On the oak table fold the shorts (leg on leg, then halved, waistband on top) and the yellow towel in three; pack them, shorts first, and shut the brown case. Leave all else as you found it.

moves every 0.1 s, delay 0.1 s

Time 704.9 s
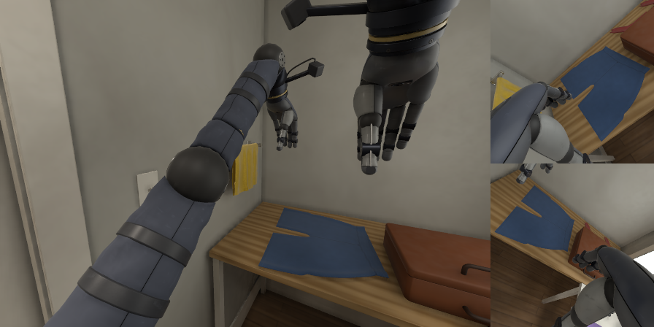C510 R545514317500600500552500585096t515488623i521606624m504606625r487607622l472604602e576500236 L532514385500600500448500415096t515512623i521394624m504394625r487393622l472396602e484522322 E532510

hold
E491504
E467516
E433532
E400548
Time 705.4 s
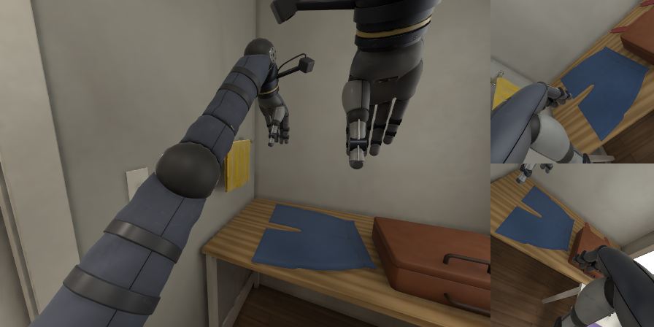C513 R535513320500600500542500591096t515488623i521606624m504606625r487607622l472604602e575499244 L514513387500600500458500409096t515512623i521394624m504394625r487393622l472396602e473521319 E525513

E376559
E366564
E371561
E393551
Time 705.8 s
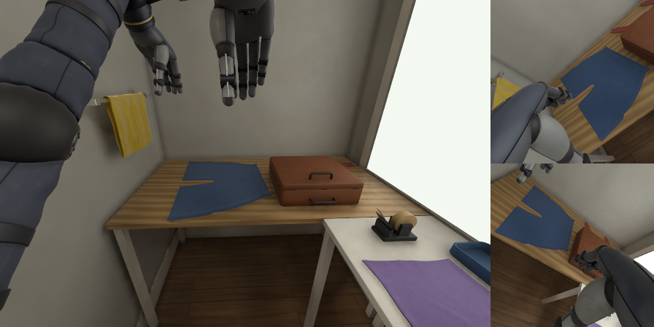C528 R483508323500600500490500599096t515488623i521606624m504606625r487607622l472604602e557493278 L431508370500600500510500401096t515512623i521394624m504394625r487393622l472396602e431516290 E494527

E427535
hold
hold
hold
